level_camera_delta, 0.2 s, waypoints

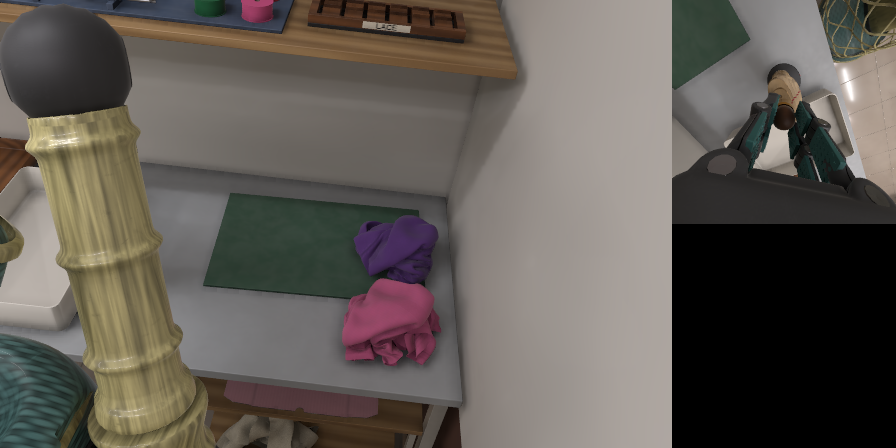R -408 739 889, 0 100 0, -74 0 -67, 24. Base. Camera 1058, 5 67 74, 100 -8 0

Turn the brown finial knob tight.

R499500499500513500490 B500500500
